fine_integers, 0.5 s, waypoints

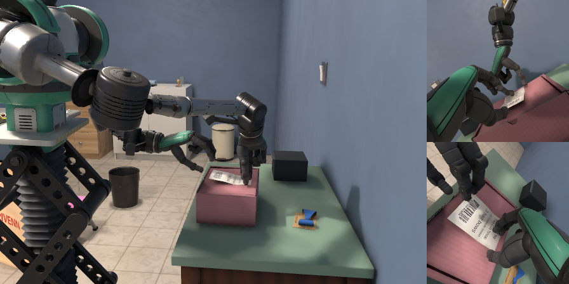R 533 -38 100, 3 -10 -99, 12 99 -10, 36, tips 15 21 125, 24 71 125, 7 73 125, -10 41 66, -21 39 60. L 421 0 130, 74 -13 -66, -66 9 -75, 31, tips 15 -23 124, 24 -70 125, 6 -70 125, -10 -40 66, -21 -39 59. Base. Camera 441 -1029 450, 0 97 -25, 100 0 1
53253,-3834,10035,1816,30936,-1538,3612,1505,2115,12472,2360,7136,12528,656,7318,12535,-987,4066,6566,-2143,3892,6010,42104,-48,12979,-16104,18747,-8572,3125,1510,-2344,12399,2397,-6951,12529,615,-6988,12508,-951,-4020,6579,-2138,-3863,5923,0,0,0

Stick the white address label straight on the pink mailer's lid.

51443,-3636,10046,1836,30947,-1791,3889,1504,2213,12422,2405,7581,12632,607,7243,12549,-989,4066,6501,-2102,3820,5954,38569,7587,15097,-16113,18731,-8590,6008,1508,-952,12400,2397,-8410,12530,616,-8432,12508,-954,-4011,6580,-2087,-3883,5869,-7,8,2
